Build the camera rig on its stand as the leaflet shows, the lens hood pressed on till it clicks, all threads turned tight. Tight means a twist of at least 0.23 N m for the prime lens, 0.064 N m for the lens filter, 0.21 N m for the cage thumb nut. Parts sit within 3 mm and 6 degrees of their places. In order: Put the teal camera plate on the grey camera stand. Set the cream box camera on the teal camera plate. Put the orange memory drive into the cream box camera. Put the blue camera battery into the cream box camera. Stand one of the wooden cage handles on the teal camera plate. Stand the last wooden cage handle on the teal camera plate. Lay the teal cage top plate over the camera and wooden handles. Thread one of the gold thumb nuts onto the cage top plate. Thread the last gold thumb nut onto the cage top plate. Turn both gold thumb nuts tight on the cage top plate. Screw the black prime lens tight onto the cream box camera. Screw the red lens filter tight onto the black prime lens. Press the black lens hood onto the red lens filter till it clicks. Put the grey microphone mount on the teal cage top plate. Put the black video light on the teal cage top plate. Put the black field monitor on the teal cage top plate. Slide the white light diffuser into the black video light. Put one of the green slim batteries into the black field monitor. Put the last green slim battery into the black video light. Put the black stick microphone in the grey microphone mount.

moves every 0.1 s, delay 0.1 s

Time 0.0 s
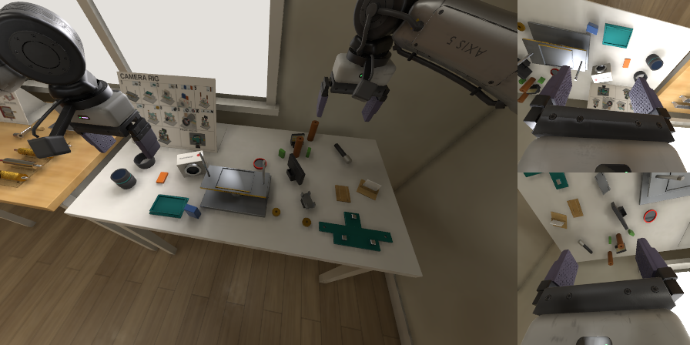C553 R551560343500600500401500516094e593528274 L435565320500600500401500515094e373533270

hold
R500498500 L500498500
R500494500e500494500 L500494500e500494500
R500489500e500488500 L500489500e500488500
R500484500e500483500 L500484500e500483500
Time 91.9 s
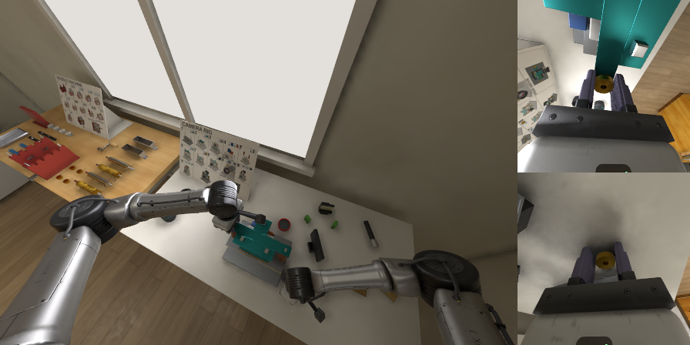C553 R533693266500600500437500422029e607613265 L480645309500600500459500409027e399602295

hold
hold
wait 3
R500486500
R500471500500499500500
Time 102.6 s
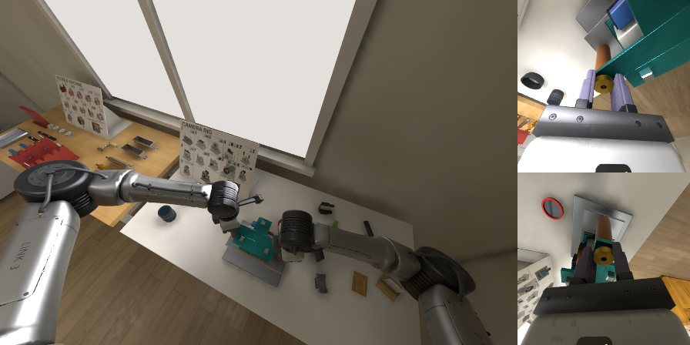C553 R525645289500600500505500400029e602614267 L480645309500600501525501403027e402577302

hold
hold
hold
hold
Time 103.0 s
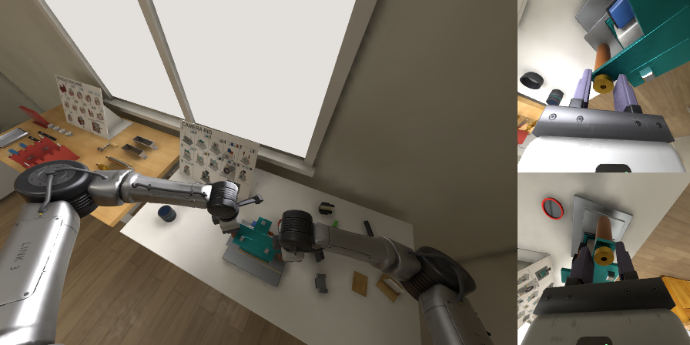C553 R525645289500600500505500400037e602614267 L480646309500600500525500403037e402577302

hold
R500500500500496500500 L500500501500496500500
R500501500500475500500 L500500501500477500500
R500501500500453500500 L501499500500455500500e498504499
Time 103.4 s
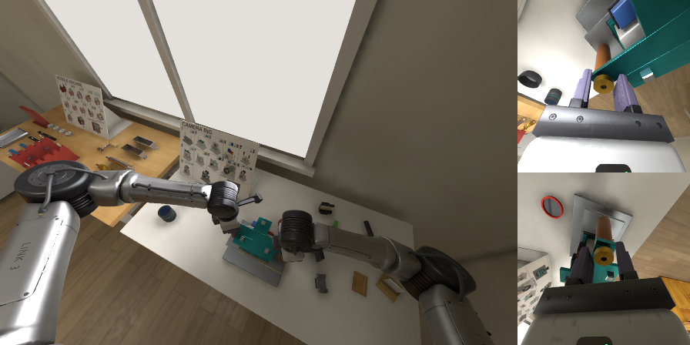C553 R525645289500600500513500401037e602614267 L480646309500600500532500405037e402577302

R500500500500443500500 L501499500500445500500
R500499500500441500500 L500500500500444500500
R500500500500441500500 L500500500500444500500e498505499
R500500500500440500500 L500500500500443500500
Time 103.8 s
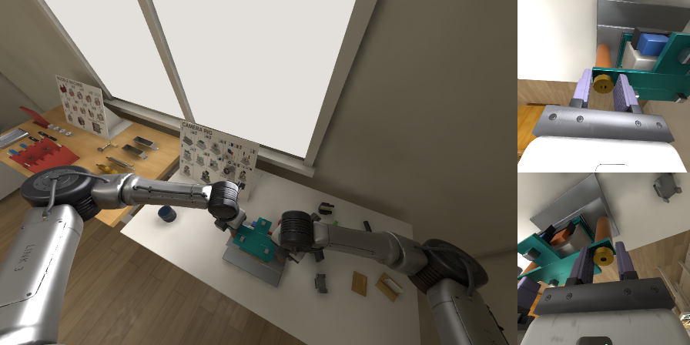C553 R525646289500600500583500444037e604608270 L480646309500600500591500458037e401581301

R500500500500440500500 L500500500500443500500
R500499500500441500500 L500500500500444500500
R500500500500441500500e502482506 L500500500500444500500e499506499
R500500500500441500500 L500500500500443500500
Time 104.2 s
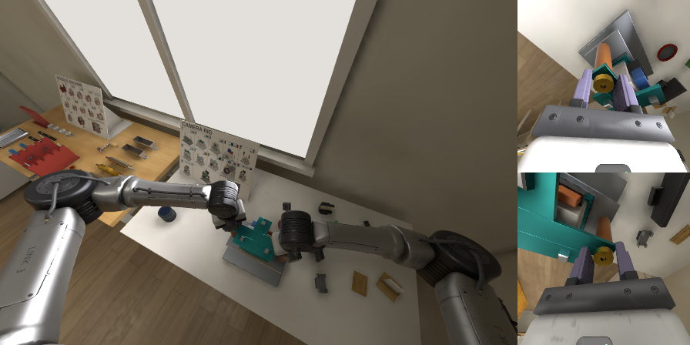C553 R524646289500600500595500531037e605601273 L480645309500600500591500541037e400583300

R500499500500441500500 L500500500500443500500
R500500500500441500500 L500500500500444500500
R500500500500441500500 L500500500500444500500e498507498
R500500500499441500500 L500500500500443500500
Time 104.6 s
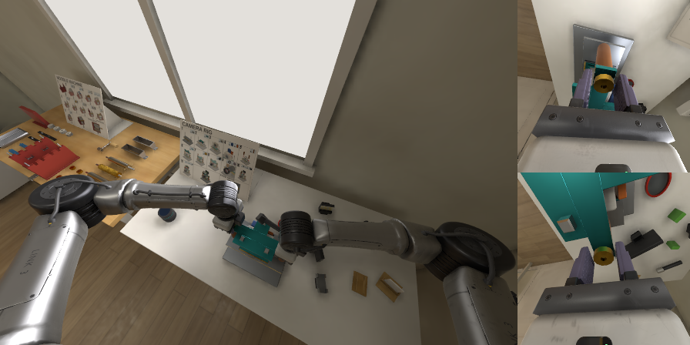C553 R525646289500600501535499594037e605594275 L480645309500600500528500596037e400587299

R500500500499441500500 L500500500500443500500
R500500500500441500500 L500500500500444500500e500507498
R500499500500441500500 L500501500500444500500
R500500500500441500500 L500500500500444500500
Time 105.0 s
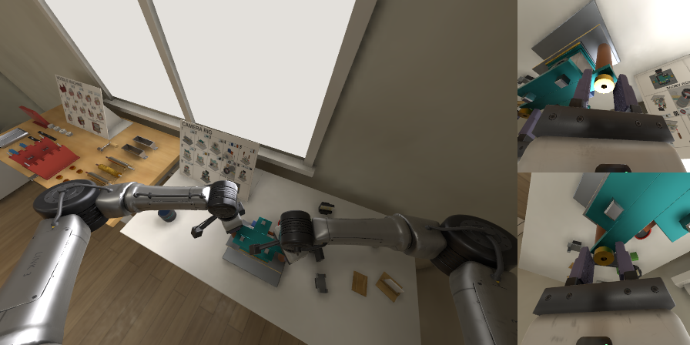C553 R525646289500600500449500586037e605589276 L480645309500600500446500584037e399590298

R500500500500441501500e497485504 L500500499500444500500
R500500500500441500500 L500500500500444500500
R500499501500441500500 L500500500500444500500e500507498
R500500500500441500500 L500500500500443500500
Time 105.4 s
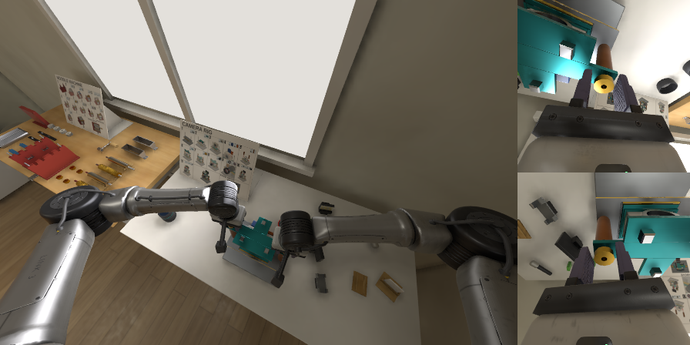C553 R524646289500600500401500514037e604583278 L480645309500600500401500514037e399595297

R500500500500441500500 L500500500500443500500
R500500500500441500500 L501501500500444500500
R500500500500441500500 L500501500500444500500e500508497
R500500500500445500500 L500500500500444500500
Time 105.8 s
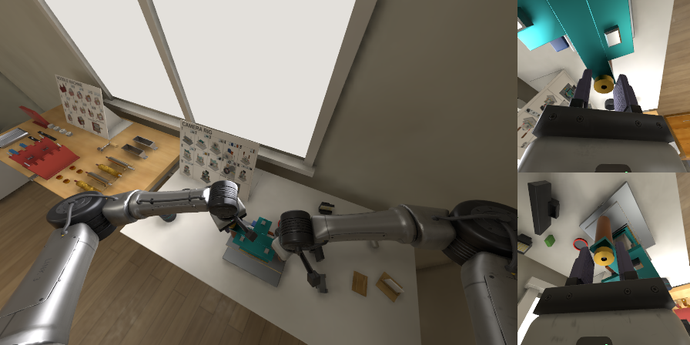C553 R524646289500600500427500431037e603578279 L480645309500600500425500434037e399599296

R500500500500466500500 L500499500500448500500
R500500500500488500488 L500500500500451500488
L500500500500465500500e501514495
L500500500500485500500
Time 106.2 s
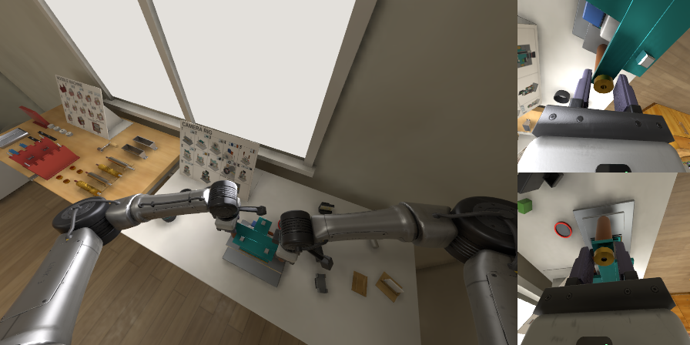C553 R525646289500600500462500408032e602576280 L480645309500600500495500400037e400605294

hold
L500500500501500500500
hold
hold
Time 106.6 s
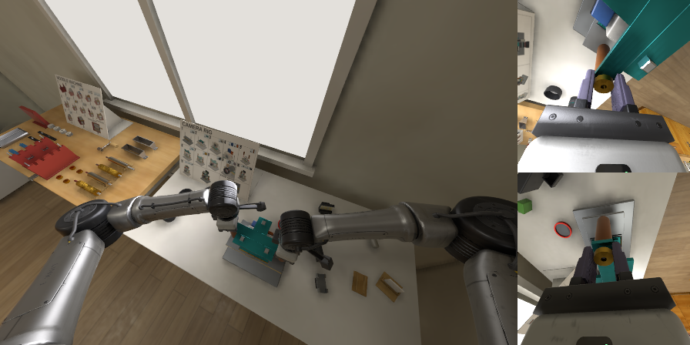C553 R524646289500600500462500408028e602576280 L480645309500600500498500400029e400605293

R500500500500515500500 L500500500500515500495
R500500500500539500500 L500500500500538500500
R500500500500554500500e503507498 L500501500500552500500
R500500500500559500500 L500501500500556500500
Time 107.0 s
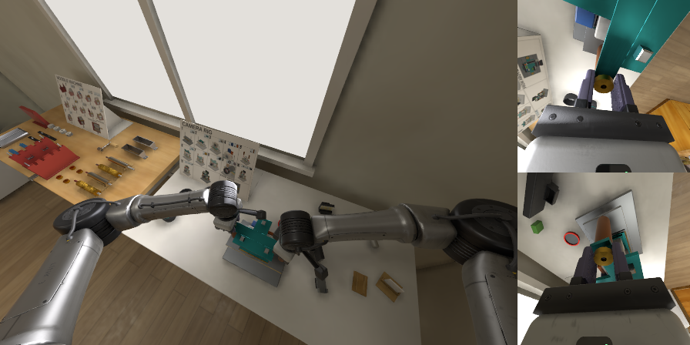C553 R524646289500600500430500429027e603578279 L480645309500600500461500408029e400604294

R500500500500560500500 L500501500500556500500
R500500500500560500500 L500501500500557500500
R500500500500559500500 L500501500500557500500
R500500500500559500500 L500501500500556500500e499488504
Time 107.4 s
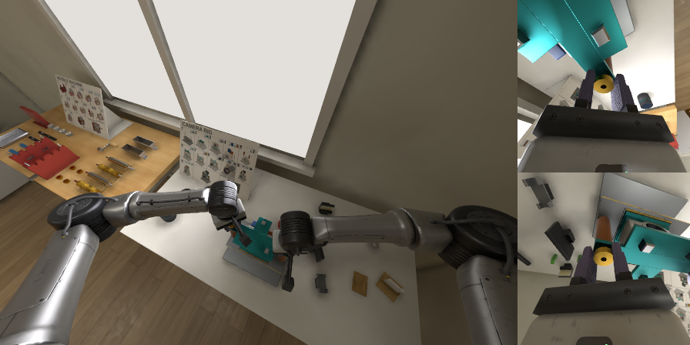C553 R524646289500600500401500511027e604582278 L480645309500600500405500469029e399600295

R500500500500559500500e503510497 L500501500500556500500
R500500500500559500500 L501501500500557500500
R500500500500559500500 L501501500500556500500
R501500500500559501500 L501501500500556500500
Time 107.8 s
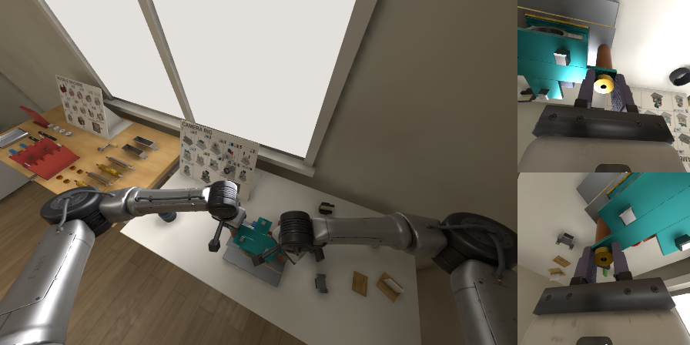C553 R524646289500600500456500590027e605589277 L480645309500600500420500560029e399595297

R501500500500559501500e502510496 L501501500501557500500e501489504
R501500500500560500500 L501501500501557500500
R501500500500559500500 L501501500500556500500
R501500500500559500500 L501501500500557500500
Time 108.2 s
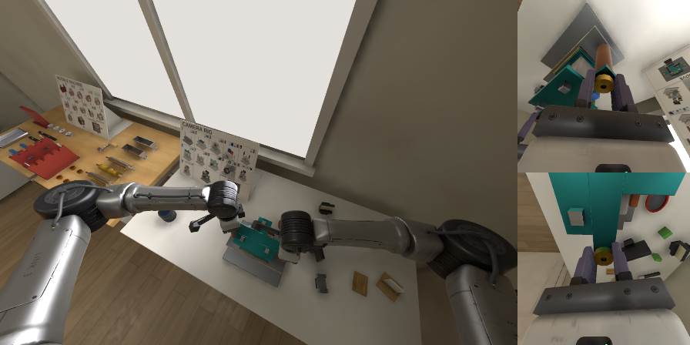C553 R524646289500600500533500594027e605592275 L480645309500600500483500598029e399591298

R501500500500559500500 L501501500500557500500
R500500500500559500500 L501501500500556500500e502490503
R500500500500560500500 L501501500500556500500
R500500500500560500500e499514495 L501501500500557500500
